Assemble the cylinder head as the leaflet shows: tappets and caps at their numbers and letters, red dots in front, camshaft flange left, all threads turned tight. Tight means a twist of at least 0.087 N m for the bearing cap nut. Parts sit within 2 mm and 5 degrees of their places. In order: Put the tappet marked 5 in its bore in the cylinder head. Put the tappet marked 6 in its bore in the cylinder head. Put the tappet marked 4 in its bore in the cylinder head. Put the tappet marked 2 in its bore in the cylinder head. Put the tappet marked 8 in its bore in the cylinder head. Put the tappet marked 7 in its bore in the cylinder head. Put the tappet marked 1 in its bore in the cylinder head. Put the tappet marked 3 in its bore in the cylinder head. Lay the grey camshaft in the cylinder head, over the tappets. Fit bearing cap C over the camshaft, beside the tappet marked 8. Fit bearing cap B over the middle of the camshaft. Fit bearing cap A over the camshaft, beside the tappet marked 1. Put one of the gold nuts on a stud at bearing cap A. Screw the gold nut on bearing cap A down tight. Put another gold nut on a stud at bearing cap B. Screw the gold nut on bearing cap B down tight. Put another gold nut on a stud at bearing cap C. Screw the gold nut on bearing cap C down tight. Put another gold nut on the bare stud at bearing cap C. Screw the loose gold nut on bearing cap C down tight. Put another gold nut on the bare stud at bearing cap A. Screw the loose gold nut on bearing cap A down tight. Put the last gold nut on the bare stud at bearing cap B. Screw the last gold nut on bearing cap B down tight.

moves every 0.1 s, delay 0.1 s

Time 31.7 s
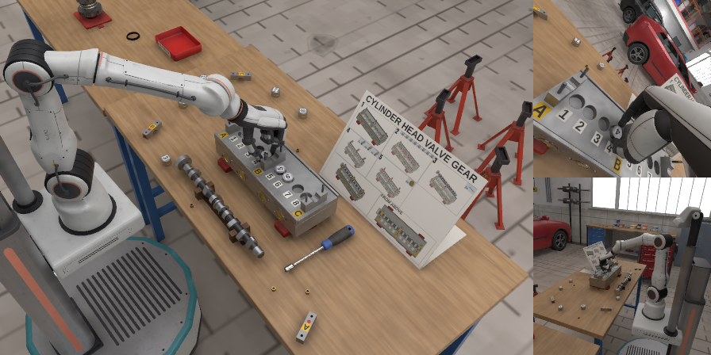C549 R501760497512598483581500558016t521540676i522591677m509564589r485561580l469559572e371666473

R500499500t500497500i499504500
R500491500t500490500i499511500m500500503r501497504l499499502
R499481500t500492500i499512500m500498510r501497509l500497508
R496470504i500507500m500500510r501497509l500498506
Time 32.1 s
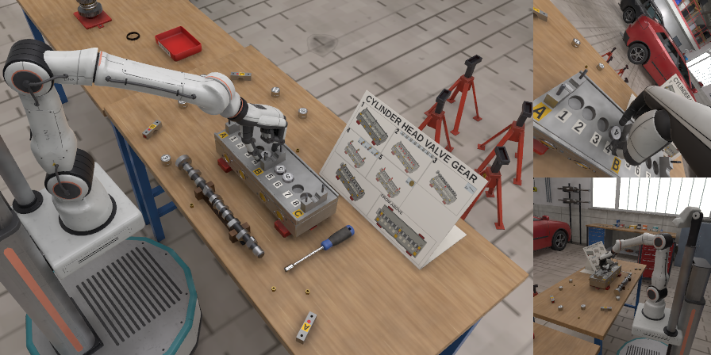C549 R501757497512598483581500558026t521534676i521598677m509564590r486559581l468559573e370666473

R491465510501500501500i500501501m500500509r500499504l502497505
R482469521m499499508r499500503l502498504
R472478531502500502500r499500503l502498504
R468484537502500502500
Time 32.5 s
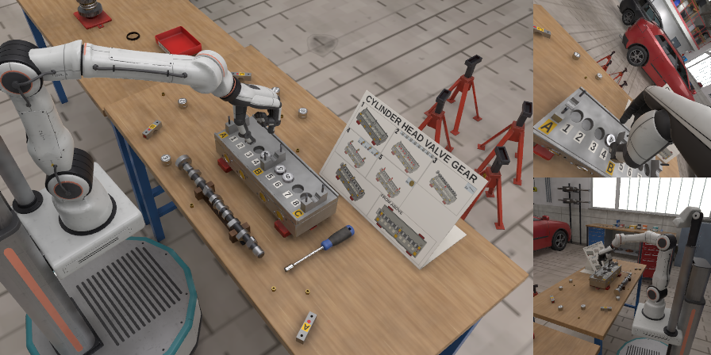C549 R495744504512598484581500558030t521531676i521603678m509562603r486557589l470555581e364666472

R466486539502500502500r500500503l500500502
R466489539503500502500m500501501r500500503l500501502
R466491539503500502500
R466500539503500503500
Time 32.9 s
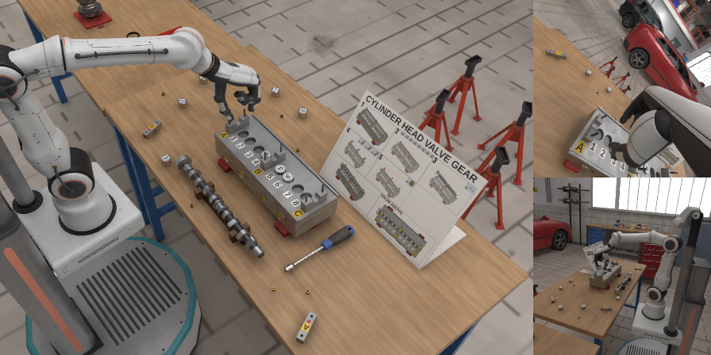C549 R480739522510599488581499558030t521531676i521603678m509561605r486557593l470555584e355667468

R468509538503499503500
R468517538503499503500
R469521536503500502500
R469523535503500502500
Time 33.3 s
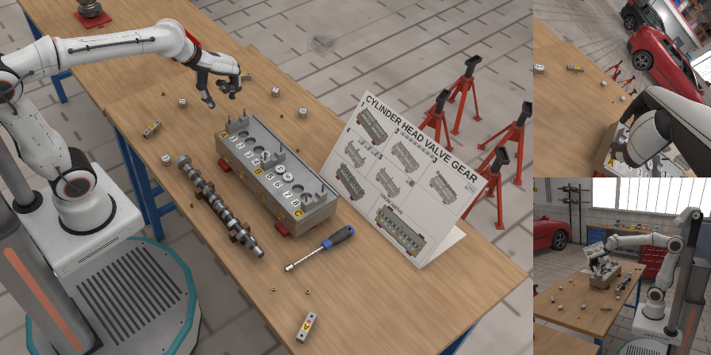C549 R465744539507599491581500558030t521531676i521603678m509562605r486557594l470555585e352668464

R469524535503499502500
R469524535503499502500
R469524535503500502500
R470523535503500502500
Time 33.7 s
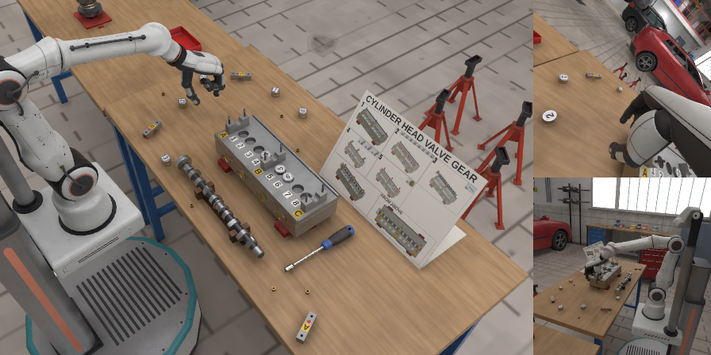C549 R451754554505600494581500558030t521531676i521603678m509562605r486557594l470555585e355668461

R470524535503500503500
R469524535503499503500
R470524534503499502500
R472524532503500502500
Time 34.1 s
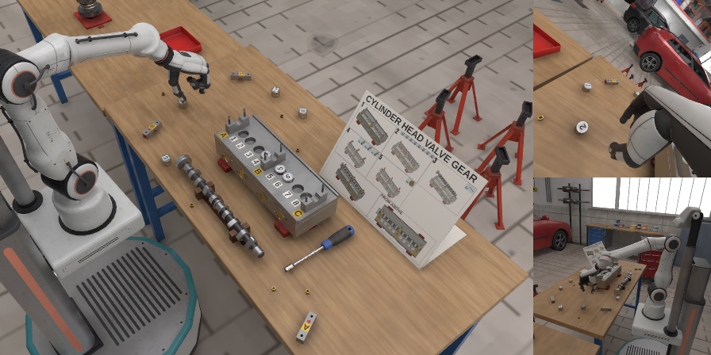C549 R438765570502600496581500558030t521531676i521603678m509562605r486557594l470555585e361667465

R474524529503500502500
R482521520
R490518511502499501500
R496511504
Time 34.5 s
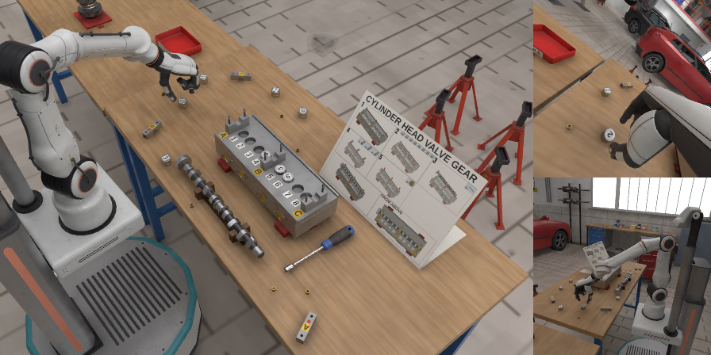C549 R428775582501600499581500558030t521531676i521603678m509562605r486557594l470555585e366666473

hold
hold
hold
hold
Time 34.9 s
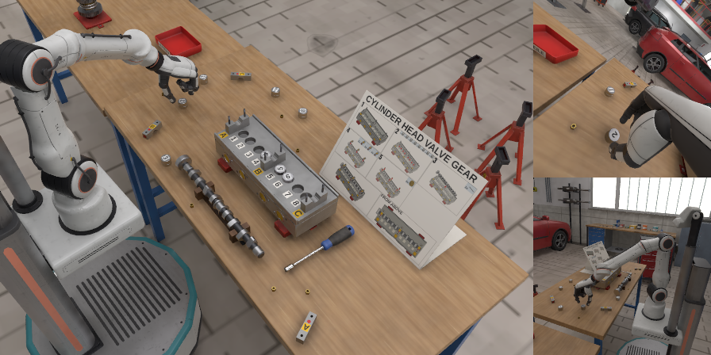C549 R427776583500600500581500559030t521531676i521603678m509562605r486557594l470555585e366666474

hold
R501499499
hold
R501499499
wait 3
R499506499t500504501i500492500
R499513499t500510501i500487500
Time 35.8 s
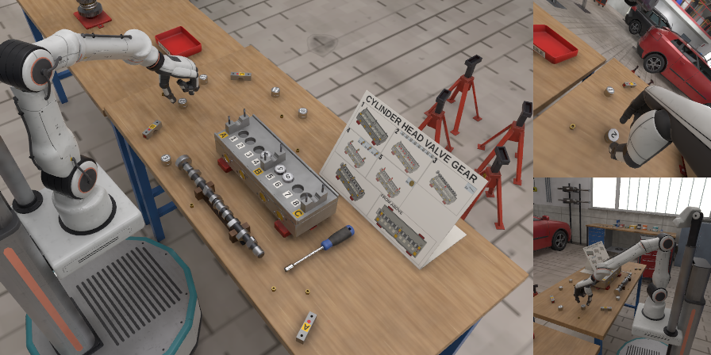C549 R428776582500600500581500559030t521531676i521603678m509562605r486557594l470555585e366666474

R499515499t500511500
R499513499t500505500
R499508499t500505500
Rt500504499i501492498m500500499r500500499
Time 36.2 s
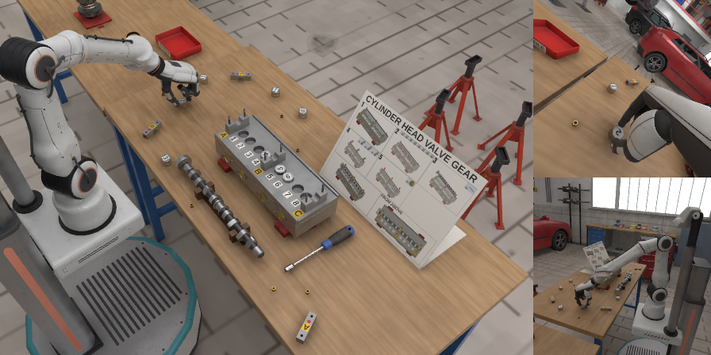C549 R427782582500600500581500559015t521540677i521591679m509562605r486557594l470555585e367666477

Rt501511497i502486496m500500496r500500496l500501497
Rt502514496i503482495m500500495l501501496
R501498499t501512497i502488497m500500495r500500496
R501491498i502488497m500500495r500500496l501501496
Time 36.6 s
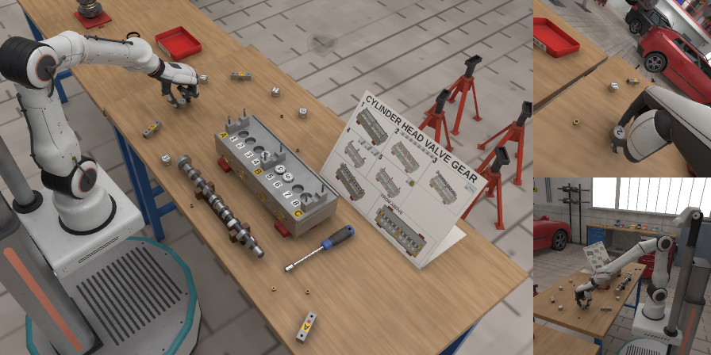C549 R427783582500600500581500559013t521541677i522589678m509562602r486557591l470556582e367667477

R503482496m500500496r500500496
R511474488t501510497i501489497m500500496r500501496l501501497
R519470479t501509498i501491498m500500496r500501496l500501497
R525470472t501508498i501492498m500500496r500501496l500501497
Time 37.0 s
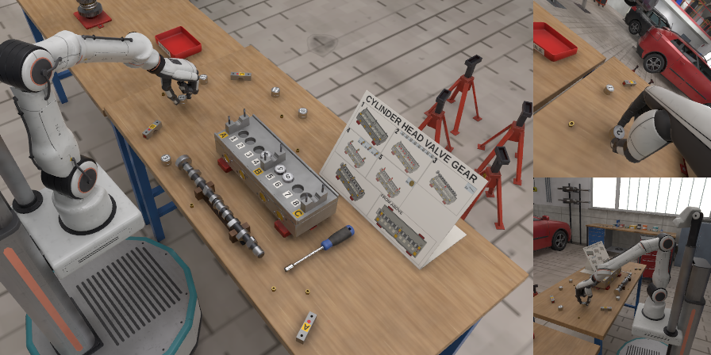C549 R429777580500600500581500559013t521541677i522589678m509562597r486557586l470557578e366666473

R528472468i501492498m500500496r500501496l500501497
R528474467500501500500t501507499i501493498m500500496r500501497l500501497
R529474467m500501497r499502498
R530473467
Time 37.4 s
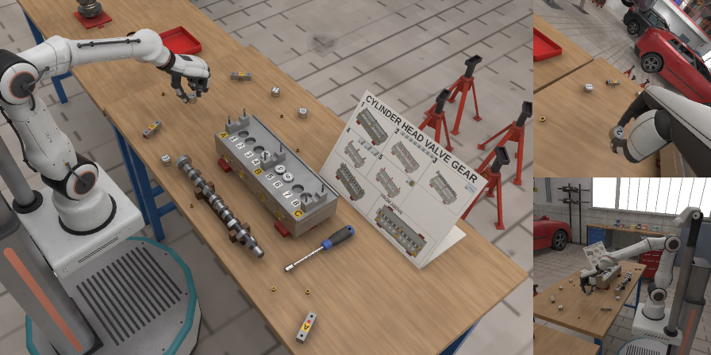C549 R441764567500600501581500559014t522541677i522589678m509562592r486558582l470559574e359667464

R529474468499500500500t500507498i500494498m500501500r499502499
R530473466t500506499i500495499m500500501r500501500l500500501
R530473466m500500502r500500501l501499502
R529474467t501508498i501492498
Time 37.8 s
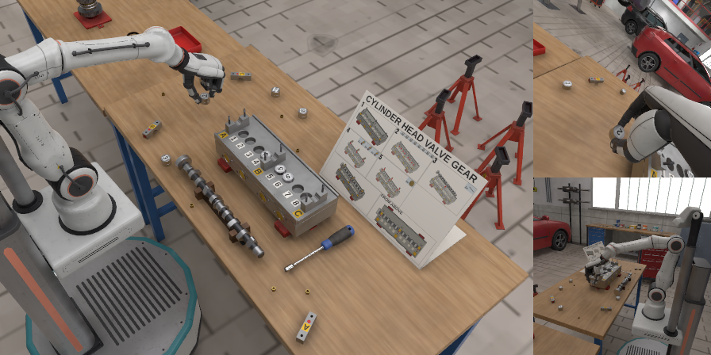C549 R454753553500600501581500559014t522540677i522589678m509563590r486560581l469559573e354668462

R529475468t501507498m500501500l501500500
R530474467t501505498i501493498m499500500r500501499
R530475466t500505499i501494499m500500501r500501500
R531482465t500508498i501492498
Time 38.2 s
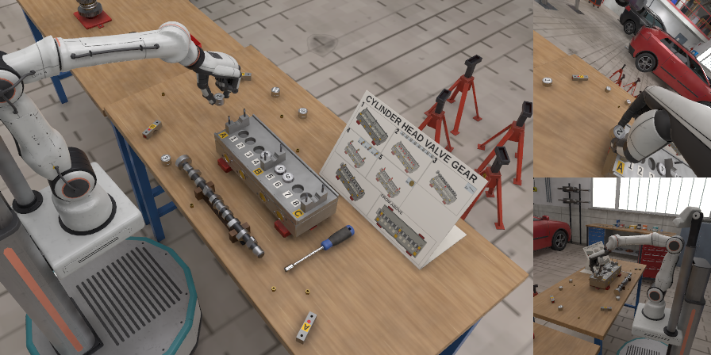C549 R467741538500600501581500559014t522541676i522589678m509564591r486560582l469559574e353667465

R531492465t501512497i502489497m501500500r500500499
R529508466i502488496m500501498l500500499
R527524469t501511498i502489497r499501498
R522534475i501489497
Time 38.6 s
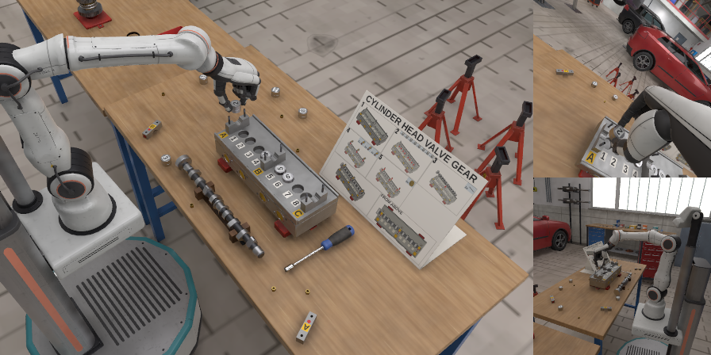C549 R480738523500600501581500559014t522541676i522589678m510563591r486560581l469559574e358667470

R516535481t501514497i501487496m500500499
R510530487
R505521493t501512497i502488497l500501499
R501510498t501510497i502489497r500500499
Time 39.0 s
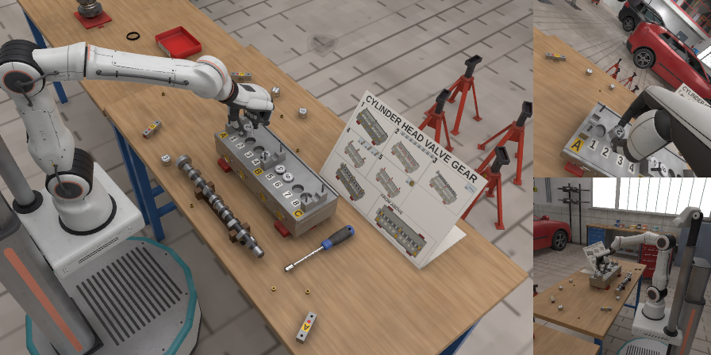C549 R488752514499600501581500559014t522541676i522589678m510564589r485561580l469559573e366666472

Rt501510498i502490498
R499499500t501509498
hold
Ri501491497
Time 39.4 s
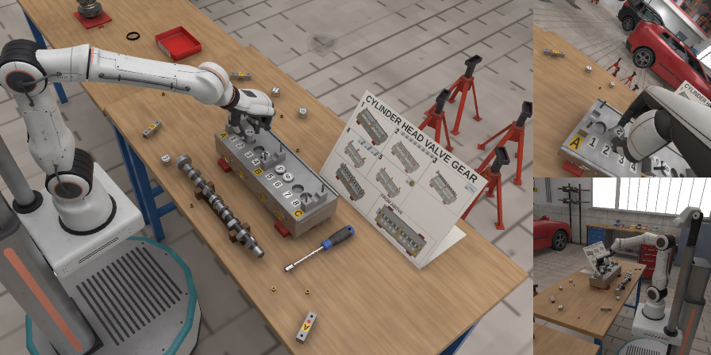C549 R489755513500600500581500559014t522541676i522589679m510564589r485561579l468560572e366666472

Rt500507499i500493498
Rt500505499i500494498m500500501r500500501l501499501
R499499501t501506499m500499502l501499502
Rr500500502
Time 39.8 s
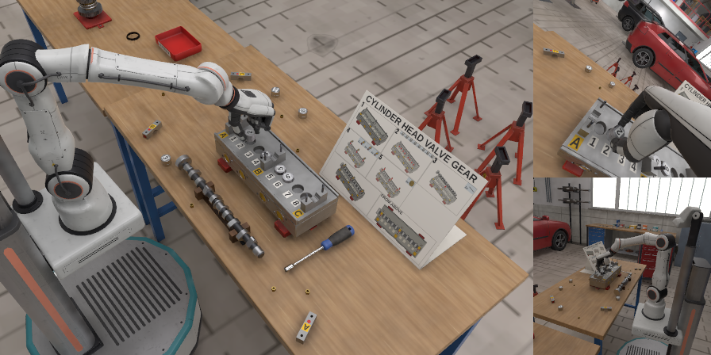C549 R489755513500600500581500558015t522540677i522589678m510564589r485561580l468560572e366666472

Rt501507498
Rt500508498i501492498
Rm500501500r500500499l501500499
R499502500t500510498i501489498m500501499r500500498
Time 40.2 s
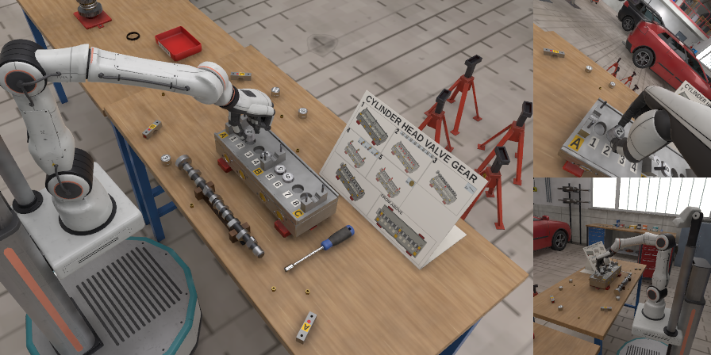C549 R489755514500600500581500558014t522541676i522589678m510563591r486561582l469559574e366666472

R500508500t501511497i502489497
R500511499
R500510499t501508498i502491497m499500499r500501499
R500506500t501507499i501492498
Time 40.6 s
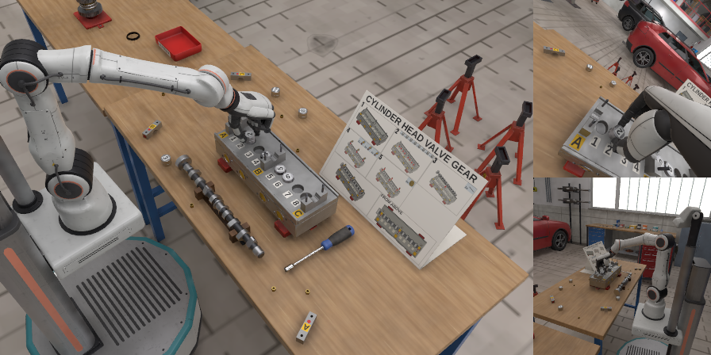C549 R489758514500600500581500559014t522541676i522589678m510564590r486560580l469559573e367666472

R499503500t501509498i501489497
Rt501513497i501487496
Rt501513497i502487497
Rt501512497i502488497
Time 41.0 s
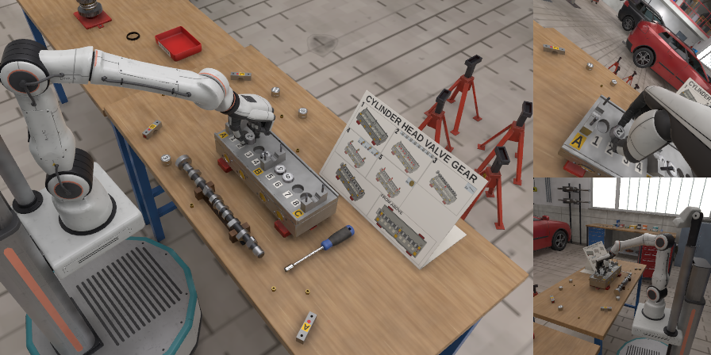C549 R489760514500600500581500558014t522541676i522589678m509564589r486561580l469559573e368666472

R499500500t501506499i501494499
Rt500499500i499500500
Ri500501500
Rt500498500i500502500
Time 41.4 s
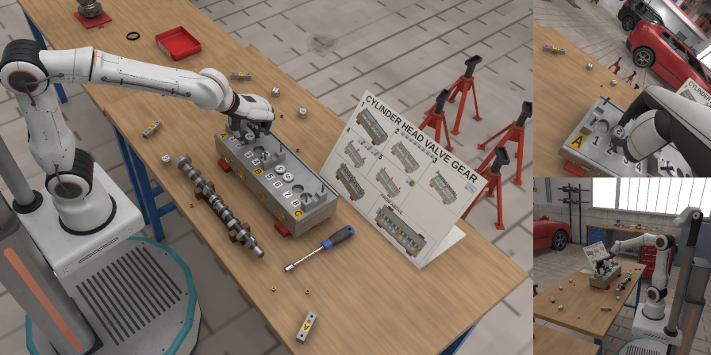C549 R489760514500600500581500558014t522541677i522589679m509564589r486561580l469559573e368666472

Rt500498500i500502500
Ri499502500
Rt501500500i499502500
Rt500501500i499503500
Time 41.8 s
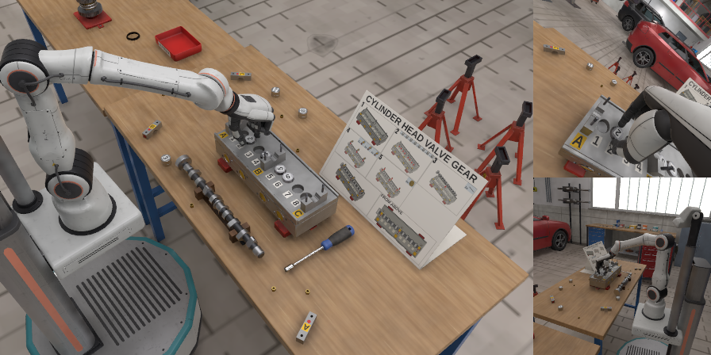C549 R489760514500600500581500558018t522538677i521591678m509564589r486561580l469559573e368666472

R500496500t500497500i500508500m500499503r500499502l500499502
R501488500t500492500i500514499m500500503r500500505l501498505
R505481506i500510500m500499510r500499506l500498504
R512480516499500499500t500495500i500504500r500499504l501498508
R519486526497500498500m500500509r500495506
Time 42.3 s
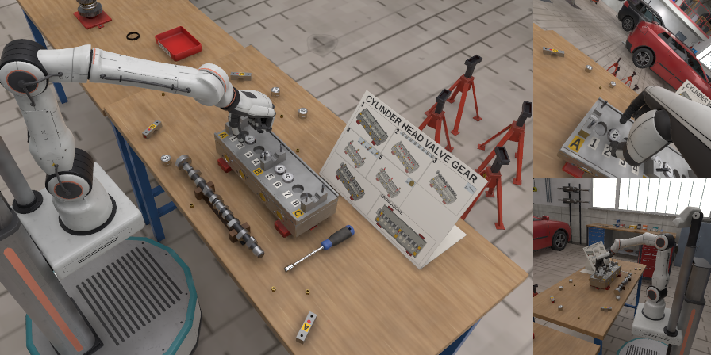C549 R490755515500600500581500558029t522532677i521603678m509563593r486560584l469557577e367666472

R526494534496500498500i500498500m500500503r500497506l501499505
R530500539497500497500m500500503r500499506l501500503
R531503541497500497500m500500503r500500503
R529506540497500496500r500500502
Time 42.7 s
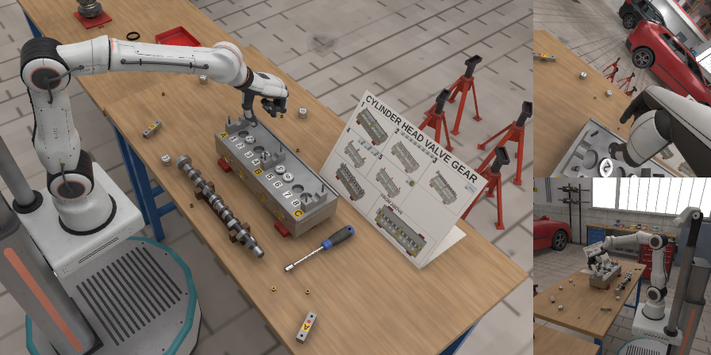C549 R501752529502600495581501558030t522531677i521603678m509562601r486557591l470555583e379668477

R529511540497500496500m500500503l500500501
R528517538498500496500
R528521537498500496500m500500502
R527523536498499496500
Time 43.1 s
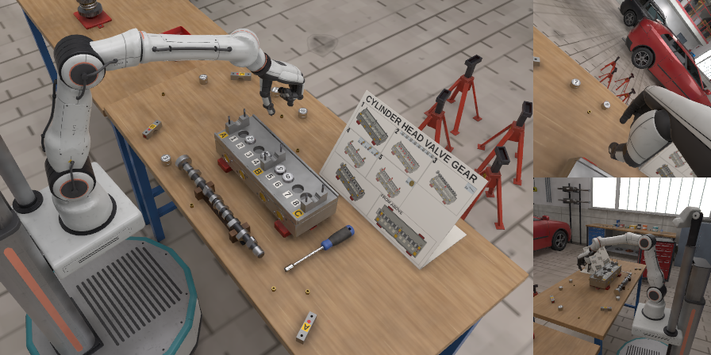C549 R514757546505599489581502558030t522531677i521603678m509562604r486557593l470556585e394672486

R527524536498499496500
R526525534498500496500
R523524531498500496500
R518522524
